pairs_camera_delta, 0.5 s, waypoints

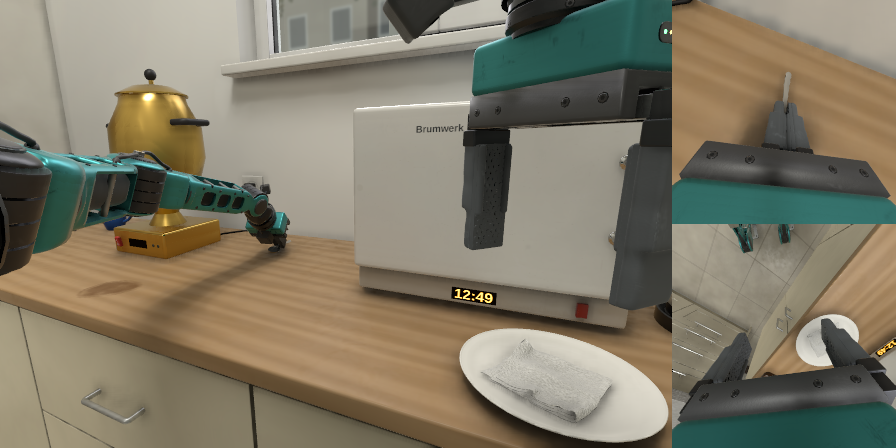R 127 16 218, 2 98 22, -33 -20 92, 94. L -154 49 995, 18 49 85, 97 3 -23, 4. Camera 280, -2 -98 -22

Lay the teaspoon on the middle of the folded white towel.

L: position x=+4 y=-42 z=-63 rotation rx=-0.2 ry=+3.3 rz=+0.8 grip=-4
